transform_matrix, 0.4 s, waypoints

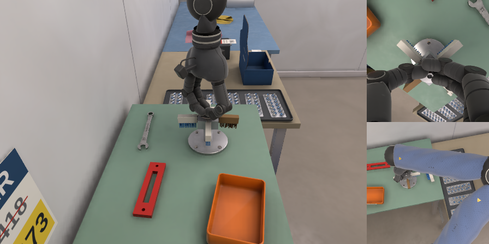R 573 -438 982, 0 0 -100, 36 -93 0, 0, tips 0 -10 159, 15 -1 156, -15 17 162. Base. Camera 767 70 1360, -20 -78 -59, -96 29 -5
matrix: 0.934 0.357 -0.001 0.573 0.357 -0.934 -0.002 -0.438 -0.002 0.001 -1.000 0.982; gripper: 0.000; thumb: 0.000 -0.010 0.159; index: 0.015 -0.001 0.156; middle: -0.015 0.017 0.162
base: 0.000 0.000 0.000

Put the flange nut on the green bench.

matrix: 0.837 0.548 0.000 0.571 0.548 -0.837 0.004 -0.436 0.002 -0.004 -1.000 0.988; thumb: 0.000 0.014 0.140; index: 0.015 -0.013 0.147; middle: -0.015 -0.013 0.143
